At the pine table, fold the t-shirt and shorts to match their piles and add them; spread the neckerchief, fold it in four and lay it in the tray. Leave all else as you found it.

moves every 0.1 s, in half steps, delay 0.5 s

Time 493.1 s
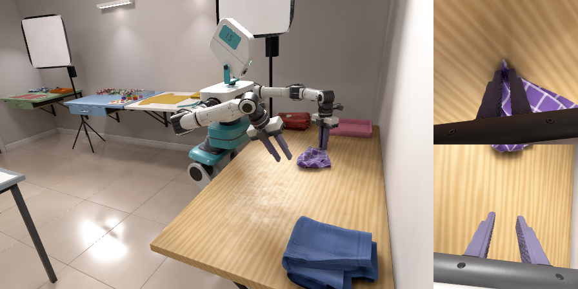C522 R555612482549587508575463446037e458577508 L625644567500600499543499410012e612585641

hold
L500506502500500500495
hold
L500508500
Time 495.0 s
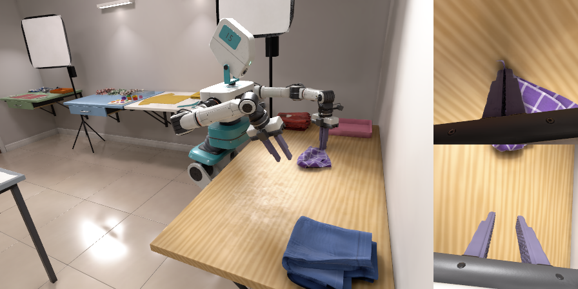C522 R555613482549587508575463446037e458577508 L625643567501600499543499410002e612585641

L493426486484500488500
L494426482481500485500
L494428480479500483500
L492430480477500482500
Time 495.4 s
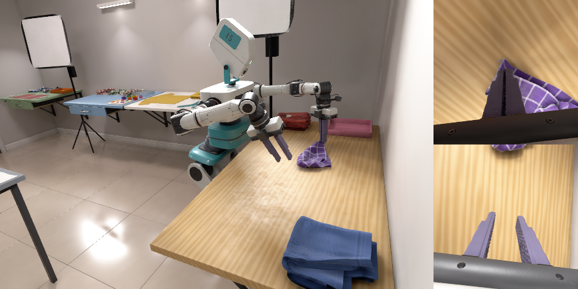C522 R555612482549587508575463446037e458577508 L624629565506600493543491410002e613578643

L491430477475502482500
L493430476473502482500
L493428476473500483500
L491428475475500486500
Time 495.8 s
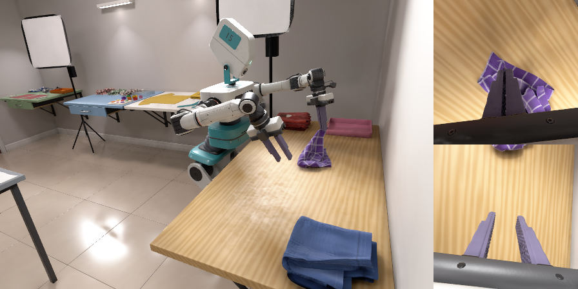C522 R555612482549587508575463446037e458577508 L623613562517596479541474413002e613570648

L493426476475502486500
L496424474474502488500
L496426472474502488500
L496424472474502488500
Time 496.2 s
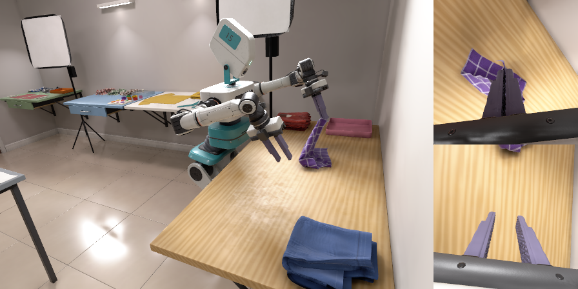C522 R555612482549587508576463446037e458577508 L621597557530587461536452420002e614565652

L498424473474502488500
L498424473474502490500
L498424475474502490500
L499422477476502488500
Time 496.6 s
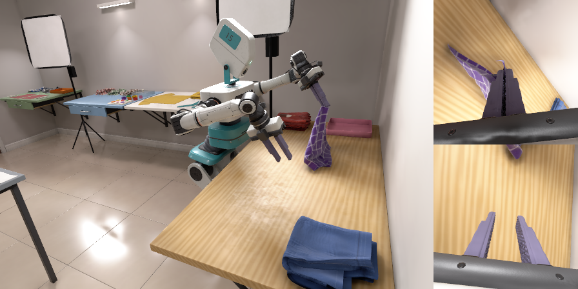C522 R555612482549587508575463446037e458577508 L619580551537574444529434431002e614561654

L498422481478502489500
L499422485480500489500
L500430490482500490500
L500440492486500491500
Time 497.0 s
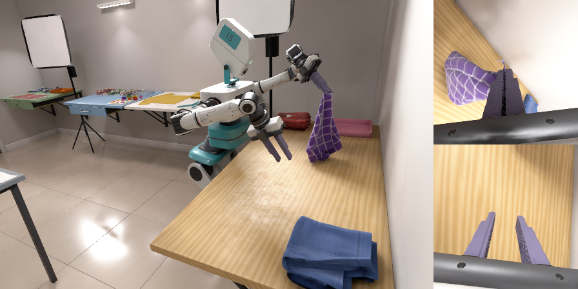C522 R555612482549587508575463446037e458577508 L619563545542559431522419445002e613558655

L501454494489500493500
L499468496493500496500
L500484498
hold
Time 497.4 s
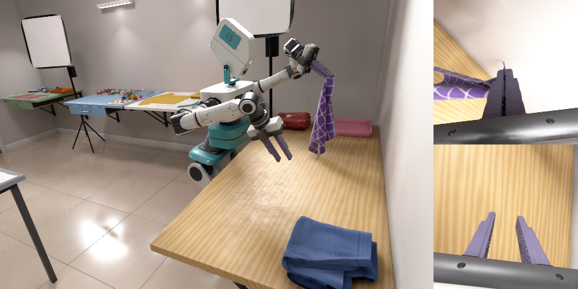C522 R555612482549587508575463446037e458577508 L619546542545544423515411458002e611554655

hold
hold
hold
L500502500
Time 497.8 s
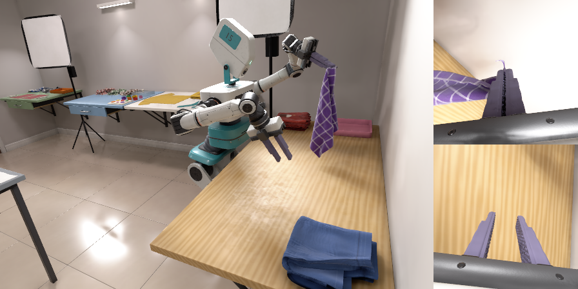C522 R555612482549587508575463446037e458577508 L619539541547538420512408463002e610552655

hold
hold
hold
hold
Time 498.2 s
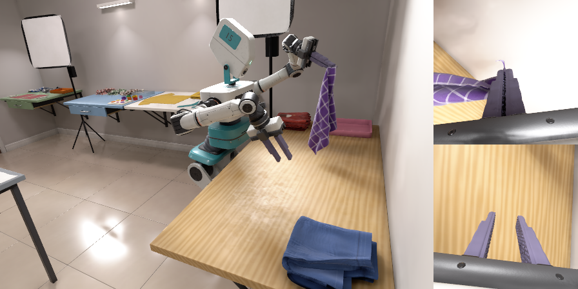C522 R555612482549587508575463446037e458577508 L619539541547538420512408463002e610552655

hold
hold
hold
hold
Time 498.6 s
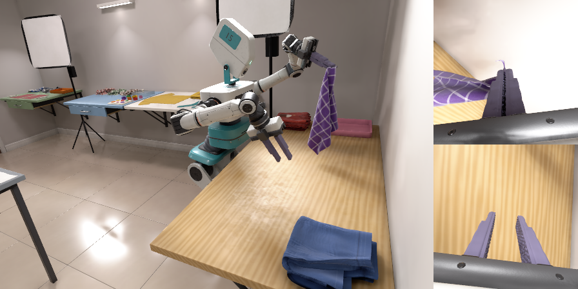C522 R555612482549587508575463446037e458577508 L619539541547538420512408463002e610552655

hold
hold
hold
hold
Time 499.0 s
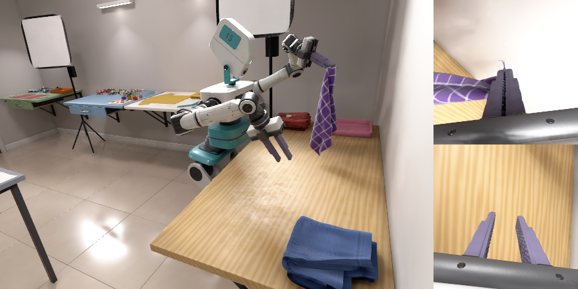C522 R555612482549587508575463446037e458577508 L619539541547538420512408463002e610552655

hold
hold
hold
hold
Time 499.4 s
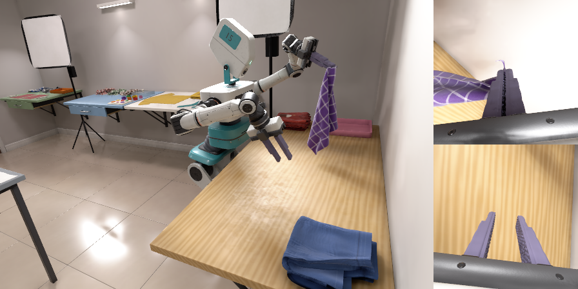C522 R555612482549587508575463446037e458577508 L619539541547538420512408463002e610552655

hold
hold
hold
hold
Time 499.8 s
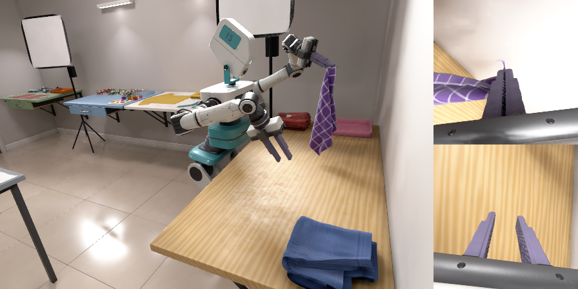C522 R555612482549587508575463446037e458577508 L619539541547538420512408463002e610552655

hold
hold
hold
hold
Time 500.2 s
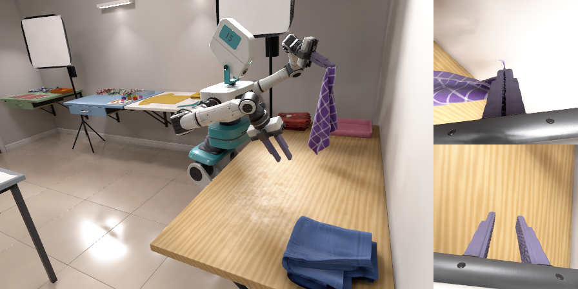C522 R555612482549587508575463446037e458577508 L619539541547538420512408463002e610552655

hold
hold
hold
hold
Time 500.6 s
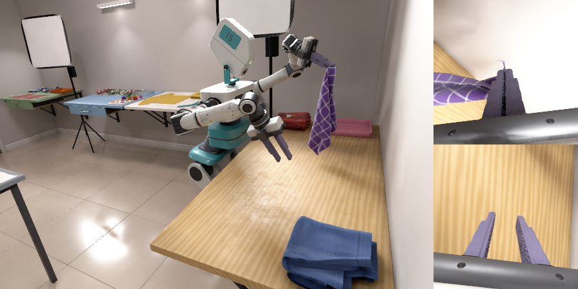C522 R555612482549587508575463446037e458577508 L619539541547538420512408463002e610552655

hold
hold
hold
hold
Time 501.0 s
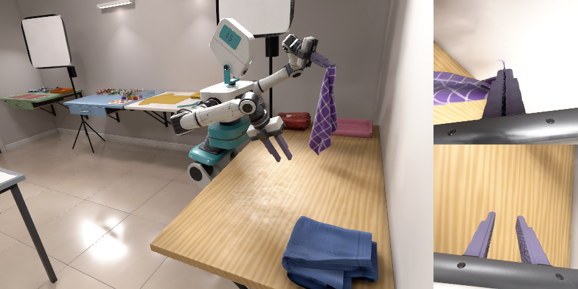C522 R555612482549587508575463446037e458577508 L619539541547538420512408463002e610552655

hold
hold
hold
hold
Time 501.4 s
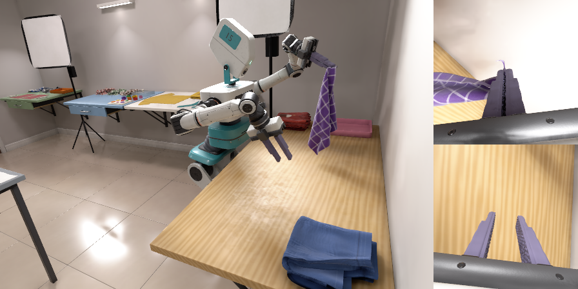C522 R555612482549587508575463446037e458577508 L619539541547538420512408463002e610552655

hold
hold
hold
hold
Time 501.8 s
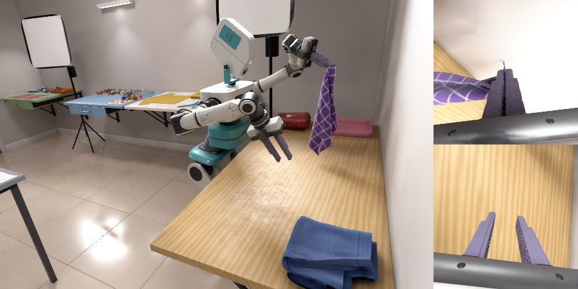C522 R555612482549587508575463446037e458577508 L619539541547538420512408463002e610552655

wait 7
R506500508500508498500 L506500499498498500500
R514500518503516495500 L513498497498496500500
R520496527504522491500e480500506 L518498494500494498500
R525494533507528489500 L520496492500492498500
R528494537507530487500 L524496493498492500500
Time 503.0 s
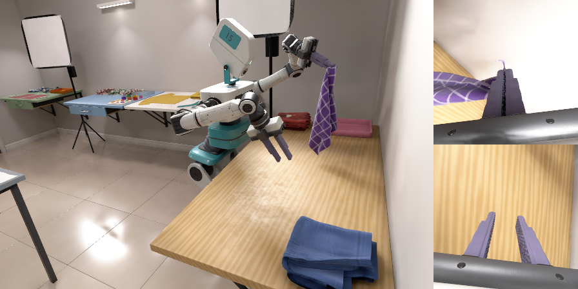C522 R555612482549587508575463446037e458577508 L619539541547538420512408463002e610552655

R532494540508530485503 L526498494498492500500
R533492543510528484500 L524500493500492500500
R535492543510526484500 L522498493500492500500
R537494545510526482500 L522498493500492498500
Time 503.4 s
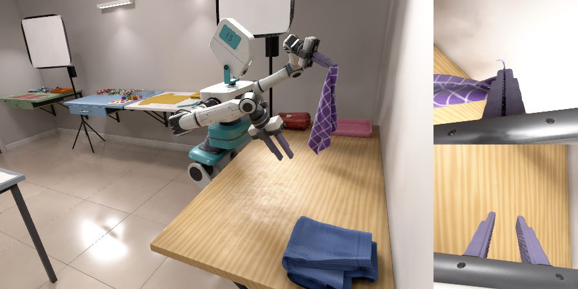C522 R559612486554584503566461435037e454577509 L622539540550538422513408463002e609552653

R538494548511524480500 L524498493499492498500
R539492546511522478500 L522498493498492500500
R539492544514522476500 L522500493500492500500
R539494544514522476500 L520500494500492500500
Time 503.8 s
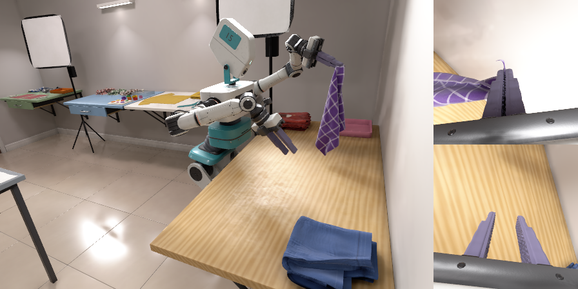C522 R566610495563578495545459420040e452578510 L627539538555537425515408465002e608551651

R539494546514520476500 L520500494500492500500
R539494546516518477500e517490496 L520500494500494500500
R541494546516518477500e527492492 L517500496500494500500
R544492549516518475500e541494491 L515498495498494500500
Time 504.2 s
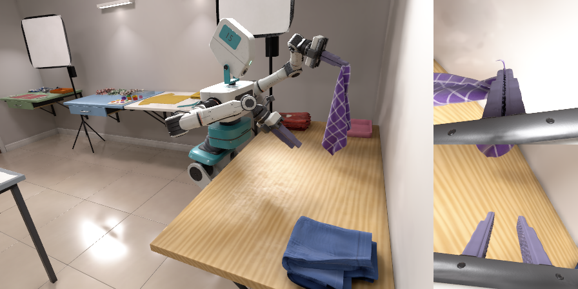C522 R575609506573568488523460411040e452579509 L632538536559537428517407466002e606551648

R546494552518518477500e552498487 L513500495498494500500
R549492552515518479500e569498487 L513500497500496500500
R551494553515518479500e582500490 L511500498
R551494553513516480500e590504494 L509500498500498500500
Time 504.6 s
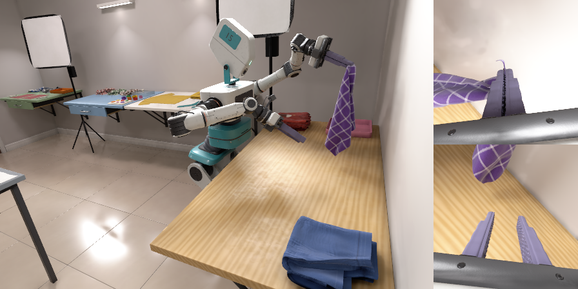C522 R583608515581556483502468405040e457578508 L637538535563537432519408467002e604550645

R552492551513514480500e591508498 L505500497
R554494551512512482500e595510506 L505500497500498500500
R554496549510512484500e598514512 L507500497
R549498546509510486500e588510518
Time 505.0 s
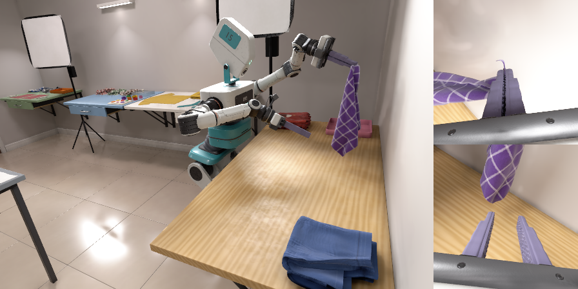C522 R594606527587544477485480403040e472577506 L640538534565537434520407468002e603550644

R540496538507508487500
R530496530504506491500 L500498500
R520498519503502495500
R510500510503500497500
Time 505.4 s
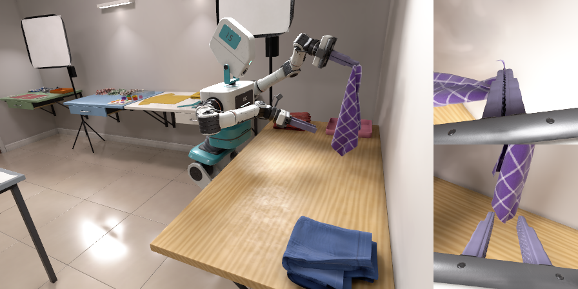C522 R606605539590534472473492404040e494579507 L641538534566537435520408468002e602550643

R503500503 L500500500
hold
hold
hold
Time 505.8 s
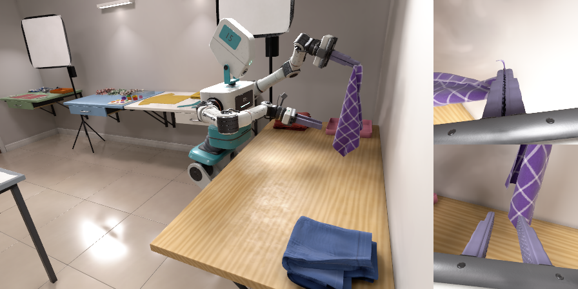C522 R614604547591528468467500406040e506581510 L642538534566537435520408468002e602550643

hold
hold
hold
hold
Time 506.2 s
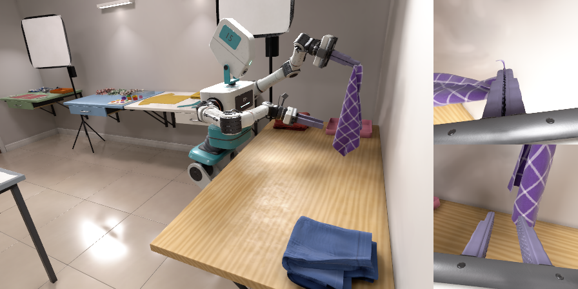C522 R615604548591527468467501406040e507582510 L642538534566537435520407468002e602550643

hold
hold
hold
hold
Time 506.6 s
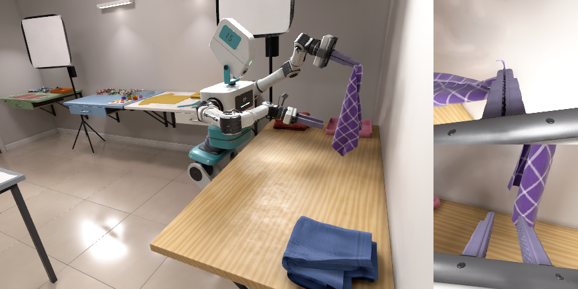C522 R615604548591527468467501406040e507582510 L642538534566537435520408468002e602550643

hold
hold
hold
hold
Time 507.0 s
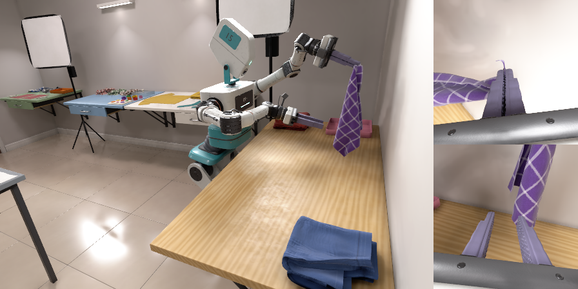C522 R615604548591527468467501406040e507582510 L642538534566537435520408468002e602550643

hold
hold
hold
hold
hold
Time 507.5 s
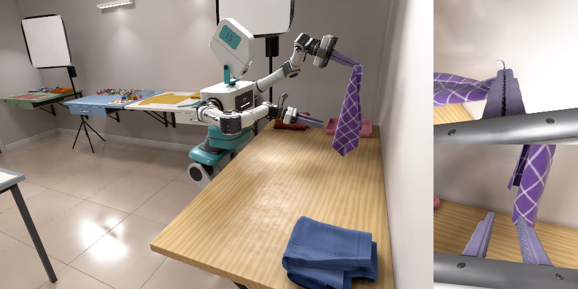C522 R615604548591527468467501406040e507582510 L642538534566537435520408468002e602550643

R508496502500504500497
R518490502500506498500
R528486502500508498500
R533486501498510500500
R537488498498508500493
R539490493499508498500
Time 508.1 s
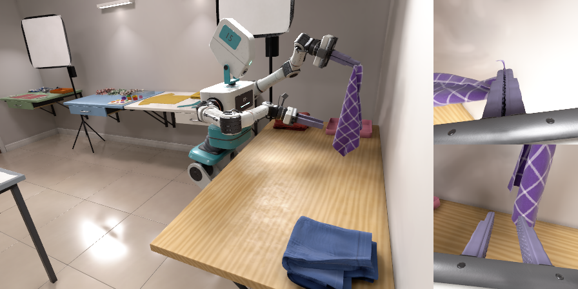C522 R616604548591527467466501406040e508582511 L642538534566537435520408468002e602550643

R536492486499506498500e525494516
R537494484499504498500e516494510
R537496482e514500509
R537500482500502498500e514504509
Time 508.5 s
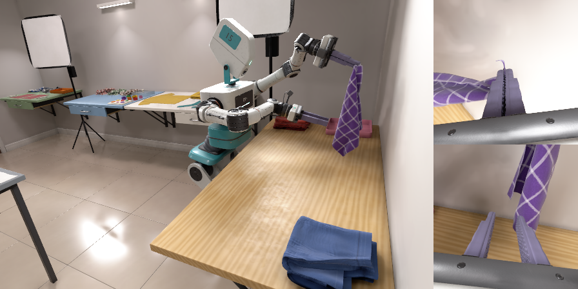C522 R623601548588526461460500408030e516580515 L642538534566537435520408468002e602550643

R535498481500502498500
R535500483
R535500481
R535502481 L500500500
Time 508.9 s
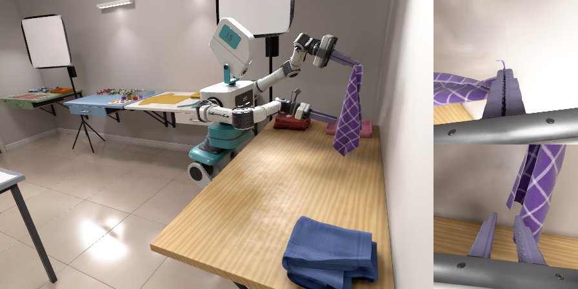C522 R631600544587525458457500410030e521580518 L642538534566537435520407468002e602550643

R532502485
R528500486
R521500488
R513502495
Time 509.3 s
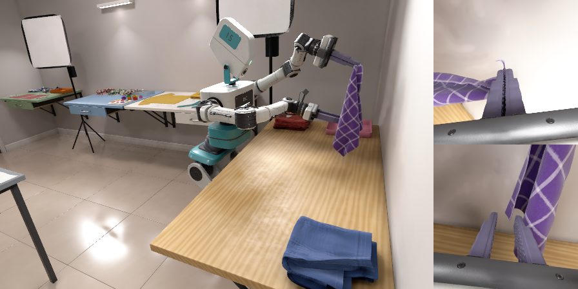C522 R639600540587524457455501410030e524581520 L642538534566537435520408468002e602550643

R505502497
hold
hold
hold
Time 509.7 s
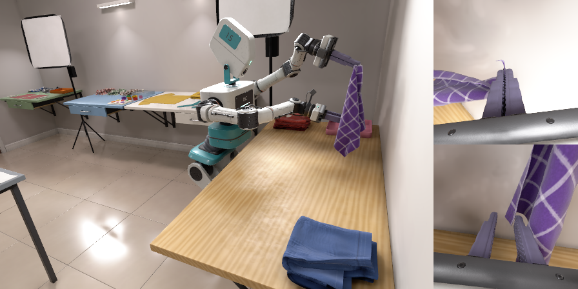C522 R646600537587524457456501410030e526582522 L642538534566537435520408468002e602550643

hold
hold
hold
hold
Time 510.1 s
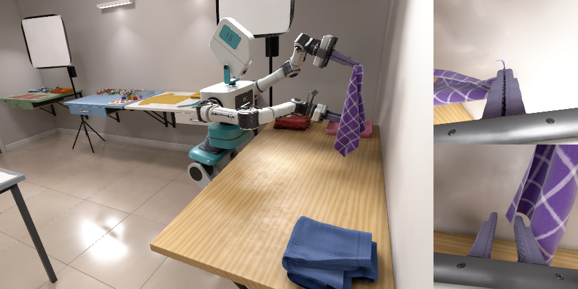C522 R646600536587524457456501410030e526582522 L642538534566537435520408468002e602550643

hold
hold
R500500498500504500500
R500500498502510500500e512490511
R501500496501514502500
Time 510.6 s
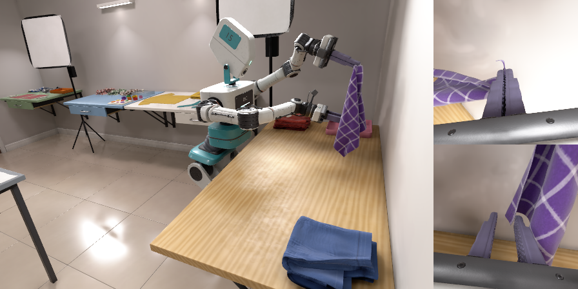C522 R646600536587524457456501410030e526582522 L642538534566537435520408468002e602550643

R501500496500518502500
R501500496500520502500e528482529
R502500499501520502500e529472533
R502498499501520502500e527470535
R502502499500518502500e526470537
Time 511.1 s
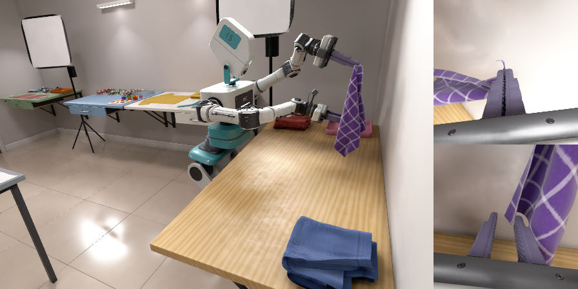C522 R646600536585525453451501413030e529581524 L642538534566537435520408468002e602550643

R502500499500520502500e527474541
R502500499501520502500e527476543
R502500499502516500500e525480541
R502498499500514500500
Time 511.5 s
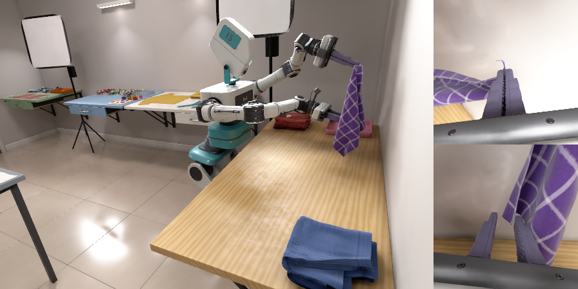C522 R647600535577527441439501421030e535576531 L642538534566537435520407468002e602550643

R502500499500512500500e514492528
R500502500502508500500
hold
R500498500500500500500
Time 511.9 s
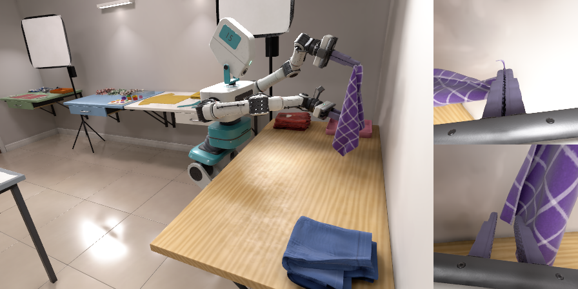C522 R647601535567528431428500430030e541570540 L642538534566537435520408468002e602550643

hold
hold
hold
hold
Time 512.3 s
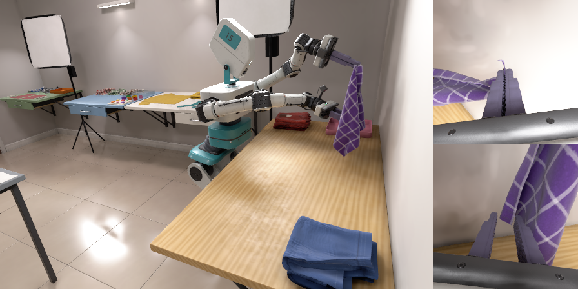C522 R648601534562528426423501436030e543569544 L642538534566537435520408468002e602550643

R497500505500498500500
R491500510500496500503
R489500514499494498500e490488490
R485500513499492498504
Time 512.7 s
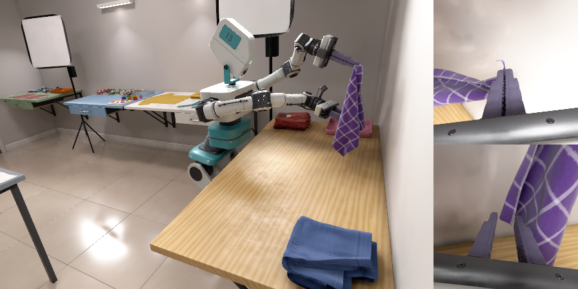C522 R648600534562528426423501436030e543569544 L642538534566537435520408468002e602550643

R483500512498492500500
R481500512498492500500
R481500510499492498500
R484500507499494498500
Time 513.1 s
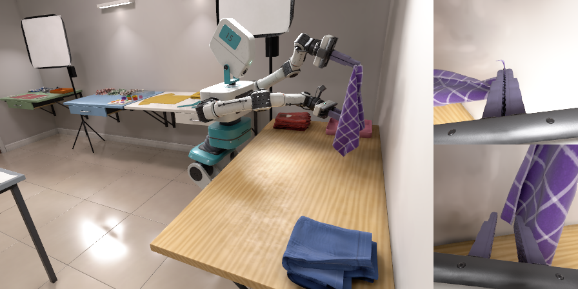C522 R646600536563528428425501434030e543569543 L642538534566537435520407468002e602550643

R489500504498496500500
R491500504
hold
hold
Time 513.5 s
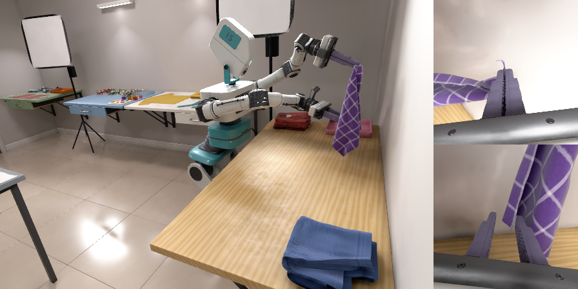C522 R642600539569525432430501429034e539566538 L642538534566537435520407468002e602550643

hold
hold
hold
hold
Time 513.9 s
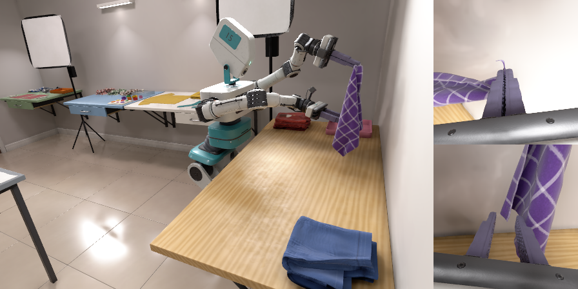C522 R640600540570524433431500428034e537566537 L642538534566537435520408468002e602550643

hold
hold
hold
hold
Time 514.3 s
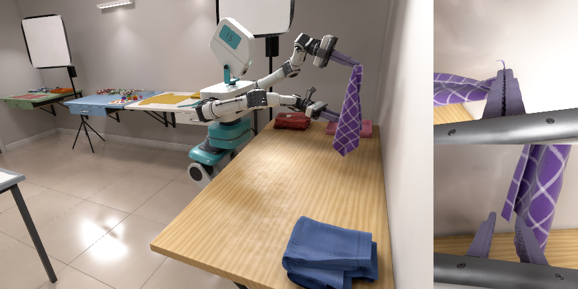C522 R640600540570525433431500428034e537566537 L642538534566537435520408468002e602550643

hold
hold
R505500495
R510502490
